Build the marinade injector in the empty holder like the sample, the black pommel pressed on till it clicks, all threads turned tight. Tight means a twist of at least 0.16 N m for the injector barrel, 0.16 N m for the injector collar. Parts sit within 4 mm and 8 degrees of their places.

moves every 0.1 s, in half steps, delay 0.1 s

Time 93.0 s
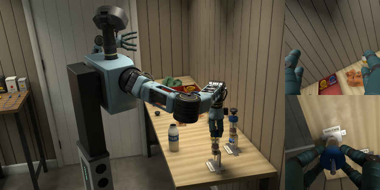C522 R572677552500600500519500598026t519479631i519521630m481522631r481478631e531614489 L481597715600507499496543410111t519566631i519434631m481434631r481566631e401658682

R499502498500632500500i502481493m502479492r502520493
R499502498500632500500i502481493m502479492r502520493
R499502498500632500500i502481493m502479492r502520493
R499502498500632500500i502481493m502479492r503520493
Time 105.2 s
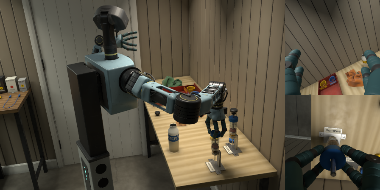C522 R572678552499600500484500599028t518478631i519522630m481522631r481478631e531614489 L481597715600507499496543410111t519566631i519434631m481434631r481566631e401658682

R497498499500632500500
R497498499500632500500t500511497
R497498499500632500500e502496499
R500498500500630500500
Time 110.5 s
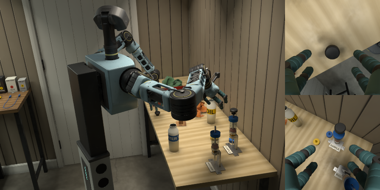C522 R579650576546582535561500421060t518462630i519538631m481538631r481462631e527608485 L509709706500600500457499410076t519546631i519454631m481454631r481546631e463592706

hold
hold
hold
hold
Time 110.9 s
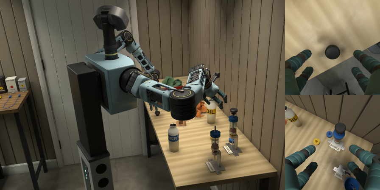C522 R579650576546582535561500421060t518462630i519538631m481538631r481462631e527608485 L509709706500600500457500410076t519546631i519454631m481454631r481546631e464592705

L497498499
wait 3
L496498500
L494498501 B500500498
L491498504 B500500496
L487500506500498500500 B500500494
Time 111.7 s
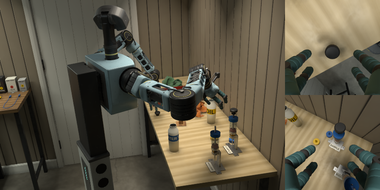C522 R579650576546582535561500420060t518462630i519538631m481538631r481462631e527608485 L509709706500600500456500410076t519546631i519454631m481454631r481546631e463591706

L482500508500496500500 B500500492
L478498510500494500500 B500500490
L474498511502494499500 B500500488
L471498513502494499500 B500500486
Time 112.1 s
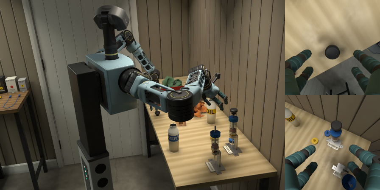C522 R579650573547582534559500419060t518462630i519538631m481538631r481462631e524608483 L509709706500600500456500410076t519546631i519454631m481454631r481546631e464591706

L467500515500494500500 B500500484
L463500516500492500500 B500500483
L462500519500492500500 B500500482
L458500519500490500500 B500500480
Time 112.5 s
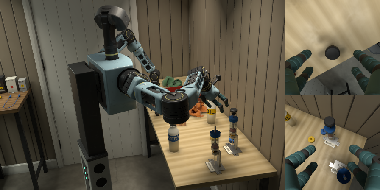C522 R578650566548582532555500416060t518462630i519538631m481538631r481462631e520608480 L509709706500600500456500410076t519546631i519454631m481454631r481546631e466590706

L457498521500490500500 B500500479
L453498521501488502500 B500500478
L453498523501488502500 B500500477
L452500524500488500500 B500500476
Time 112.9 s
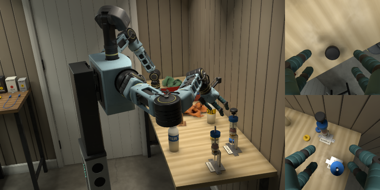C522 R576649558550582528549500413060t518462630i519538631m481538631r481462631e513608475 L509709706500600500456500410076t519546631i519454631m481454631r481546631e468588707

L452500524500490500500 B500500476
L448500526500488500500e473490508 B500500476
L447498524500488500500e475490507 B500500476
L450498525500488500500 B500500475
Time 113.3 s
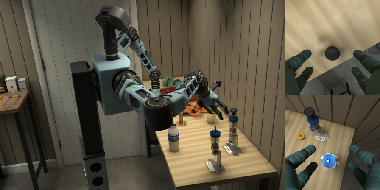C522 R574649549552582525543500410060t518462630i519538631m481538631r481462631e505608471 L509709705500600500456500410076t519546631i519454631m481454631r481546631e471587707

L449500523501488502500 B500500476
L450500525501488502500 B500500476
L452500524501490502500 B500500477
L453498523500490500500 B500500477
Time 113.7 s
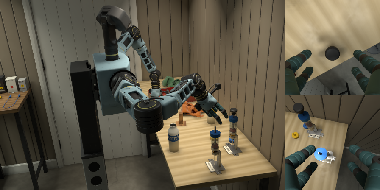C522 R571649539554582521536500407060t518462630i519538631m481538631r481462631e497608467 L509709705500600500456500410076t519546631i519454631m481454631r481546631e475585707

L454500520500490500500 B500500479
L456500520500490500500 B500500480
L458500519500490500500 B500500481
L462498519500492500500 B500500482
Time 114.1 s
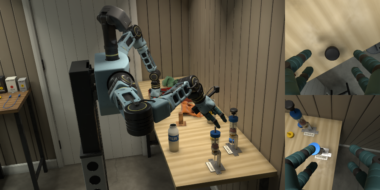C522 R568649532555582518530500405060t518462630i519538631m481538631r481462631e489608464 L509709705500600500456500410076t519546631i519454631m481454631r481546631e477584707

L466498517500492500500 B500500484
L470500516501492502500 B500500486
L473500512 B500500488
L476500511500494500500 B500500489
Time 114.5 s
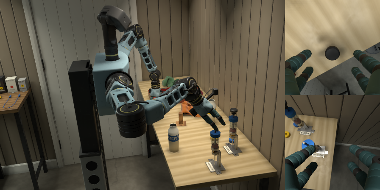C522 R565649526556582515526500403060t518462630i519538631m481538631r481462631e483608462 L509709706500600500456500410076t519546631i519454631m481454631r481546631e480583706

L480498509 B500500491
L484498507500496500500 B500500493
L487498506 B500500495
hold
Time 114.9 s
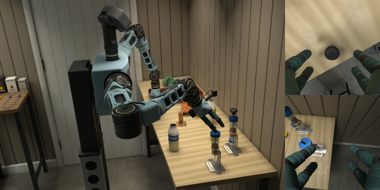C522 R563649523556582514523500403060t518462630i519538631m481538631r481462631e479608461 L509709705500600500456500410076t519546631i519454631m481454631r481546631e481582706

hold
hold
L499518498t500496500i500505500m500505500r500495500
L499538498t500489500i500512500m500513500r500488500
L499552498t500489500i500513500r500488500
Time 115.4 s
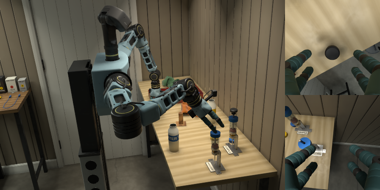C522 R563649523556582513523500403060t518462630i519538631m481538631r481462631e479608461 L509709706500600500456500410075t519545631i519454631m481454631r481546631e482583705

L498554501t500489500i500512500m500512500r500488500
L497540499t500488500i500512500m500512500r500488500
L497526499t500488500i500512500m500512500r500488500
Lt500487500i500512500m500512500r500488500
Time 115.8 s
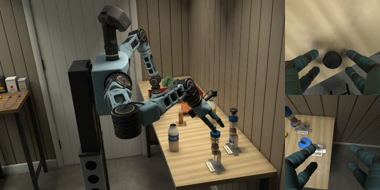C522 R563649523556582513523500403060t518462630i519538631m481538631r481462631e479608461 L509718706499600500456499410050t519533631i519467631m481467631r481534631e485591707

Lt500487500i500512500m500512500r500488500
L499500498t500488500i500512500m500512500r500488500
Lt500494500i500505500m500505500r500495500
Lt500499499i500500499m500499500r500495500
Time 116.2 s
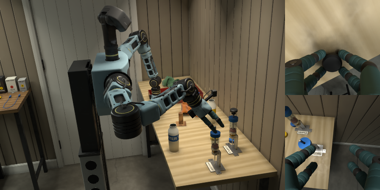C522 R563649523556582513523500403060t518462630i519538631m481538631r481462631e479608461 L509720705500600500456500410018t519516632i519481631m481482631r481518631e486592707

Lt500494498i500507498m500507498r500494498
Lt500488495i500517493m500517493r500485494
Lt500483493i500525489m500526488r500478490
Lt500483492i500525488m500526487r500477488
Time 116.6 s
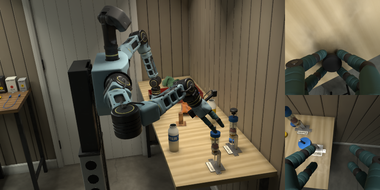C522 R563649523556582513523500403060t518462630i519538631m481538631r481462631e479608461 L509720705500600500456500410015t519514631i519483631m481483631r481515631e486592707

Li500524489m500525488r500478489
Lm500524489
hold
L500496500
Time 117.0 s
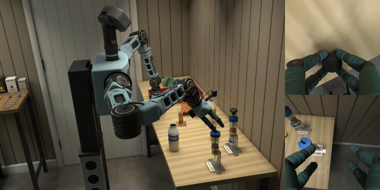C522 R563649523556582513523500403060t518462630i519538631m481538631r481462631e479608461 L509720705500600500456500410012t520513630i519484631m481484631r481514630e486592707

L501472497e499476494
L505444491500502500500e491450489
L519416478502504499500e485430481
L531402462502506499500e479426477
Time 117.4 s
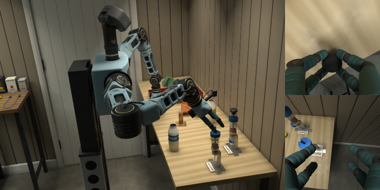C522 R563649523556582513523500403060t518462630i519538631m481538631r481462631e479608461 L510714705500600500456500410012t520513630i519484631m481484631r481514630e486588706

L542396451500508500500e480428474
L549396443500508500500
L554400441498508501500
L555402438498508501500t499485494e470464487
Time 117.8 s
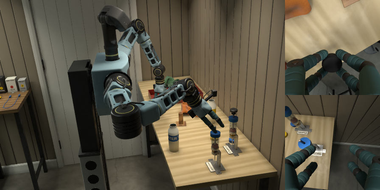C522 R563649523556582513523500403060t518462630i519538631m481538631r481462631e479608461 L516699698501600500452501412012t520513630i519484631m481484631r481514630e482575701

L557404437498508501500e473474493
L558404434500508500500e477484497
L558404434500508500500e487492499
L560404434500508500500e498492495
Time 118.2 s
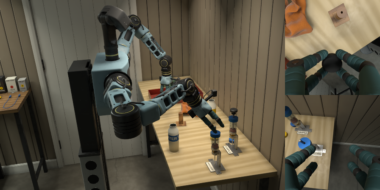C522 R563649523556582513523500403060t518462630i519538631m481538631r481462631e479608461 L528680685500600500448500415012t520513631i519484631m481484631r481514630e478569699

L561406435500508500500e506496493
L561408435500506500500e515500493
L555412438500506500500e520500491
L551418442497506499500e524504494
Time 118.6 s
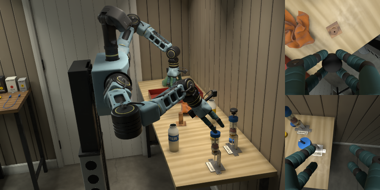C522 R563650523556582513523500403060t518462630i519538631m481538631r481462631e479608461 L539663674500600501444501417012t520513631i519484631m481484631r481514630e478567698

L543430450497506499500e526500489
L537440460e525502491
L523462474500504500500e519502494
L511480486
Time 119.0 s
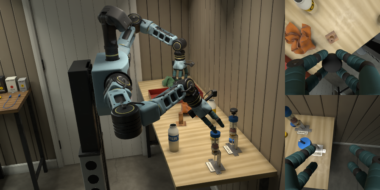C522 R563649523556582513523500403060t518462630i519538631m481538631r481462631e479608461 L546652666500600500441501419012t520513631i519484631m481484631r481514630e482567696

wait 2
Lt498485494i501523489m501524489r501479490
Li501523489m501524489r501479490
Li501523489m501524489r501479490 B500500495
Li501523489m501524488r501479489 B500500486
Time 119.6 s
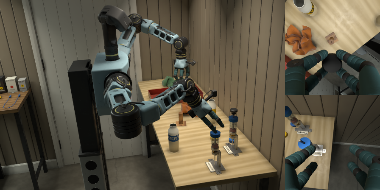C522 R563649523556582513523500403060t518462630i519538631m481538631r481462631e479608461 L548650665500600501441501420013t519513631i519484631m481484631r481514630e483567696

Li501523489m501524488r501479489 B500500475
Li501523489m501524488r501479489 B500500465
Li501523489m501524489r501479490 B500500455
Li501523489m501524489r501479490 B500500446
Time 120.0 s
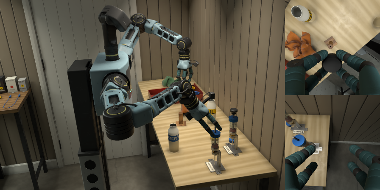C522 R559649515557582510517500401060t518462630i519538631m481538631r481462631e470608459 L553650658500600500435500424013t519514631i519484631m481484631r481514630e490567693

Li501523489m501524489r501479490 B500500438
Li501523489m501524489r501479490 B500500431
Li501523489m501524489r501479490 B500500426
Li501523489m501524489r501479490 B500500422
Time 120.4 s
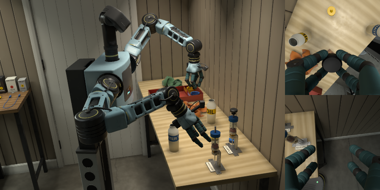C522 R544649496558582499499500400060t518462630i519538631m481538631r481462631e447608456 L564650637500600500423500437013t519514631i519484631m481484631r481514630e509567683

Li501523489m501524489r501479490 B500500420
Li501523489m501524489r501479490 B500500419
Li501523489m501524489r501479490 B500500420
Li501523489m501524489r501479490 B500500422
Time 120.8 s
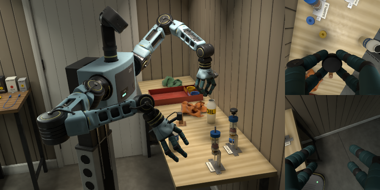C522 R520650475556582486475500403060t518462630i519538631m481538631r481462631e417608459 L573650608500600500410500456013t519514631i519484631m481484631r481514630e530567665

Li501523489m501524489r502479490 B500500426
Li502523489m502524489r502479490 B500500431
Li502523489m502524489r502479490 B500500437
Li502523489m502524488r502479490 B500500445
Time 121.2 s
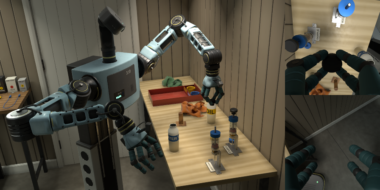C522 R494650461551582474455500411060t518462630i519538631m481538631r481462631e389608469 L574650579500600500403501477013t519514631i519484631m481484631r481514630e545567645

Li502523489m502524488r502479490 B500500454
Li502523489m502524488r502479490 B500500463
Li502523489m502524488r502479490 B500500473
Li502523489m502524488r502479490 B500500484
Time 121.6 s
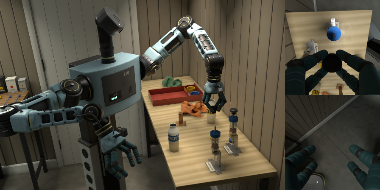C522 R475650455547582467442500418060t518462630i519538631m481538631r481462631e373608478 L572650561501600500400501492013t519514631i519484631m481484631r481514630e553567630

Li502523489m502524488r502479490
Li502523489m502524488r502479490
Li502523489m502524488r502479490
Li502523489m502524488r502479490
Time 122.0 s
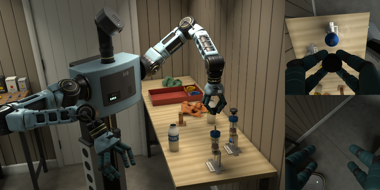C522 R472650454546582465440500420060t518462630i519538631m481538631r481462631e370608480 L571650557501600500400501494013t519514631i519484631m481484631r481514630e554567627

Li502523489m502524488r502479490
Li502523489m502524488r502479490
Li502523489m502524488r502479490
L499500503i502523489m502524488r502479490
Li502523489m502524488r502479490
Li502523489m502524488r502479490
Li502523489m502524488r502479490
Li502523489m502524488r502479490
Li502523489m502524488r502479490
L500514504i502523489m502524488r502479490
L501534508t499485494i502523489m502524488r502479490
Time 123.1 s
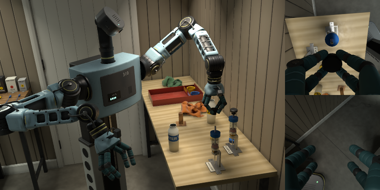C522 R472650454546582465440500420060t518462630i519538631m481538631r481462631e370608480 L571650557501600500400501494013t519514631i519484631m481484631r481514630e554567627

L503550512500498500500i502523489m502524488r502479490
L503554512498498501500i502523489m502524488r502479490
L500540511i502523489m502524488r502479490
Li502523489m502524488r502479490
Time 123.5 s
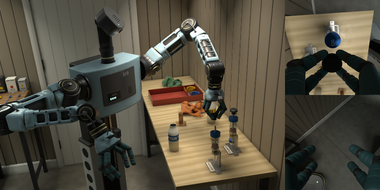C522 R472650454546582465440500420060t518462630i519538631m481538631r481462631e370608480 L572659559500600500400500494013t519514631i519484631m481484631r481514630e555569626

L500506504i502523489m502524488r502479490
L499500503i502523489m502524488r502479490
Li502523489m502524488r502479490
Lt499484493i502524488m502526487r502478489
L498500490t499481491i502529484m502531483r502473485
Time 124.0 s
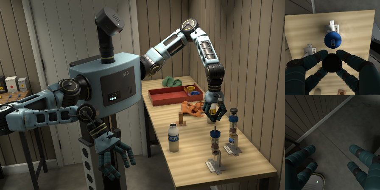C522 R472649454546582465440500420060t518462630i519538631m481538631r481462631e370608480 L572660559500600500400500493013t519514631i519484631m481484631r481514630e556570626

L498500477i502530483m502531482r502472484
L499500468i502530483m502531482r502472484e512510468
L499502468t499481491i502530484m502531483r502472485e514516472
L498506477500500500500i502529484m502531483r502472485e513516479
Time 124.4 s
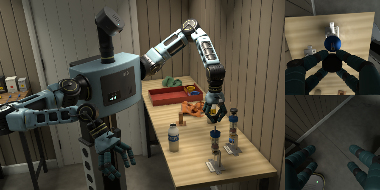C522 R472649455546582465440500420060t518462630i519538631m481538631r481462631e370608480 L572661557500600500400500493012t519513631i519485630m481485630r481514630e557571623

L499510487i502529484m502531483r502472484
L498510496i502529484m502531483r502472484
L498512501i502529484m502531483r502472484
L498512501i502529484m502531483r502472484
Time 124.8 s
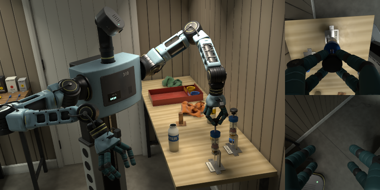C522 R472650454546582465440500420060t518462630i519538631m481538631r481462631e370608480 L572662552500600500400500493012t519513631i519485630m481485630r481514630e558573620

L499514503i502529484m502531483r502472484e507512497
L499514503i502529484m502531483r502472484e509518500
L499512503i502529484m502531483r502472484e510520502
L499508503i502529484m502531483r502472484e507514501
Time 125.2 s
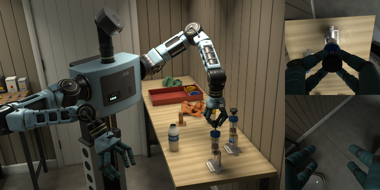C522 R472650454546582465440500420060t518462630i519538631m481538631r481462631e370608480 L572665552500600500400500493012t519513631i519485630m481485630r481514630e559574619

Li502529484m502531483r502472484e504508500
Lt498481491i502529484m502531483r502472484
Li502529484m502531483r502472484
Li502529484m502531483r502472484
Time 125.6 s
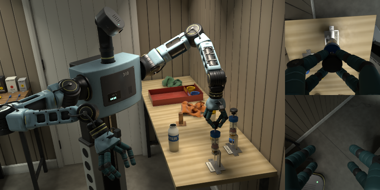C522 R472649454546582465440500420060t518462630i519538631m481538631r481462631e370608480 L572666552500600500400500493012t519513631i519485630m481485630r481514630e560576620

Li502529484m502531483r502472484
L499506503i502529484m502531483r502472484
L499514503i502529484m502531483r502472484
L499520503i502529484m502531483r502472484
L499524503i502529484m502531483r502472484
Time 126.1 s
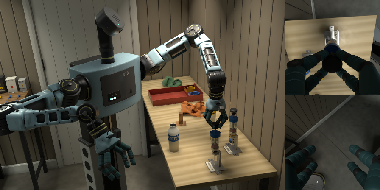C522 R472649454546582465440500420060t518462630i519538631m481538631r481462631e370608480 L572666552500600500400500493012t519513631i519485630m481485630r481514630e560576620

L499528503i502529484m502531482r502472484
L500532504t500480490m500530484
L502534504
L502536504
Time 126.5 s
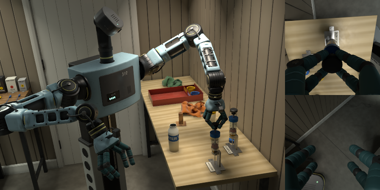C522 R471649455546582465440500420060t518462630i519538631m481538631r481462631e370608480 L571667552501600500400501493011t519513630i519485630m481485630r481514630e561576619

hold
hold
L502522505
L504506505
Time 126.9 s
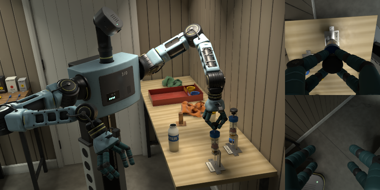C522 R471649455546581465440500420060t518462630i519538631m481538631r481462631e370608480 L571667552501600500400501493009t520512629i519486629m481486629r481515629e561577618

L503502503
L502502504
hold
hold
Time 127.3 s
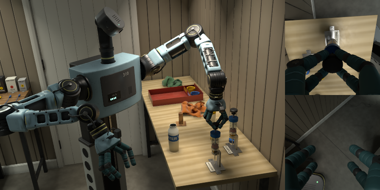C522 R472650454546582465440500420060t518462630i519538631m481538631r481462631e370608480 L572667552500600500400500493009t520512630i519486630m481485630r481515630e560576619

hold
hold
L499502503t499482491i500528485m500528485r500472485
Lt499492496i500517492m500518492r500482492
L499500503t499511501i500494500m500495500r500505500
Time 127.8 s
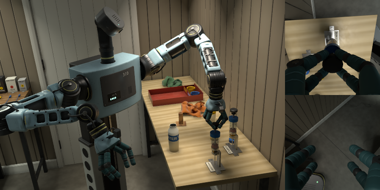C522 R472649454546582465440500420060t518462630i519538631m481538631r481462631e370608480 L572667552500600500400500493009t521512630i519486630m481485630r481515630e560576619

L499496503t498524501i500478501m500479501r500521501
L497478503t498526501i500475501m500475501r500524501
L495456504497500497500i500477501m500477501r500521501
L483438516491500489500t499507500i500489500m500489500r500510500
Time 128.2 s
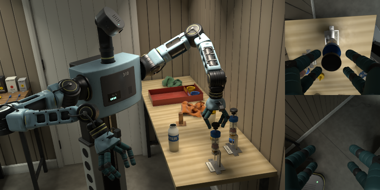C522 R472650454546582465440500420060t518462630i519538631m481538631r481462631e370608480 L572665552500600500400500493051t519535631i519468631m481468631r481533631e560576620

L469434529486498482500t500501500i500497500m500497500r500503500
L454440540482500480500
L450450544482500480500m500501500
L453460541485500481500
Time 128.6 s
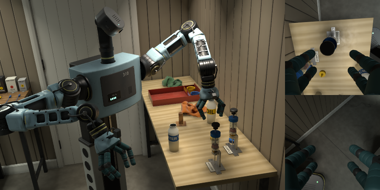C522 R472649454546582465440500420060t518462630i519538631m481538631r481462631e370608480 L567654557510599491401510493061t519538631i519461631m481461631r481539631e556573632

L459468536486500484500
L473480523491500491500
L485490511496500495500
hold
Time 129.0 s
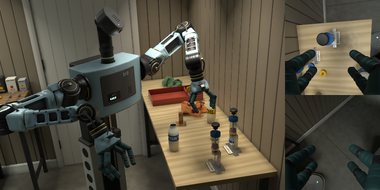C522 R472649455546582465440500420060t518462630i519538631m481538631r481462631e370608480 L561649562519597483402518492061t519538631i519461631m481461631r481539631e552576645

hold
hold
L499500503
hold
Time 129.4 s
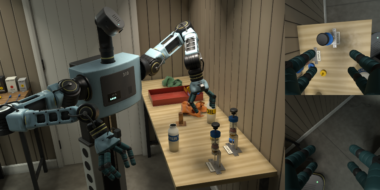C522 R472650454546582465440500420060t518462630i519538631m481538631r481462631e370608480 L560649562520597483402518492061t519538631i519461631m481461631r481539631e552576645

hold
hold
hold
hold
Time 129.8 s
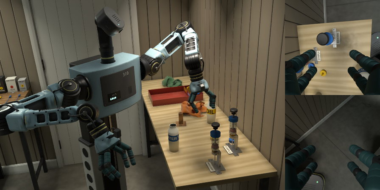C522 R472649454546582465440500420060t518462630i519538631m481538631r481462631e370608480 L560649562520597483402518492061t519538631i519461631m481461631r481539631e552576645

hold
hold
hold
hold
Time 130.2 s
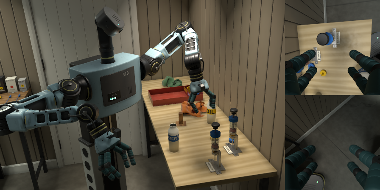C522 R472649454546582465440500420060t518462630i519538631m481538631r481462631e370608480 L560649562520597483402518492061t519538631i519461631m481461631r481539631e552576645

done
